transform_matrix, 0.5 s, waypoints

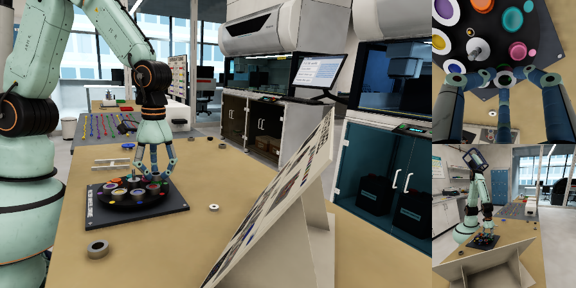R 206 -297 64, 1 0 -100, 99 15 1, 29, tips 0 -21 145, 20 12 146, -19 11 146. Base. Camera -86 -878 328, 63 73 -27, 76 -65 4
matrix: -0.149 0.989 0.007 0.206 0.989 0.149 0.003 -0.297 0.002 0.007 -1.000 0.064; gripper: 0.029; thumb: 0.000 -0.021 0.145; index: 0.020 0.012 0.146; middle: -0.019 0.011 0.146
base: 0.000 0.000 0.000

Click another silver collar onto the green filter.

matrix: -0.149 0.989 0.006 0.205 0.989 0.149 0.002 -0.300 0.001 0.006 -1.000 0.056; gripper: 0.013; thumb: 0.000 -0.001 0.136; index: -0.007 -0.003 0.129; middle: 0.010 -0.003 0.128
